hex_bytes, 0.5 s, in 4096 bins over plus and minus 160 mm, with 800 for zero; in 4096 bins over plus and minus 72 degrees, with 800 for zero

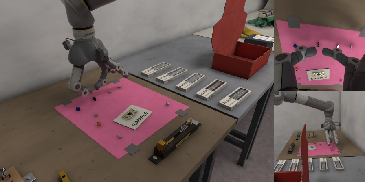R -140 341 609, 4 100 4, 63 -6 78, 13, tips 0 -19 158, 30 125 157, 0 17 160, -30 125 157. Base. Camera 379, 0 49 87, 100 0 0

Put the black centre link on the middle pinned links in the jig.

8027F28877FE7FA805E9A800800800800800800800800800800800800800800800
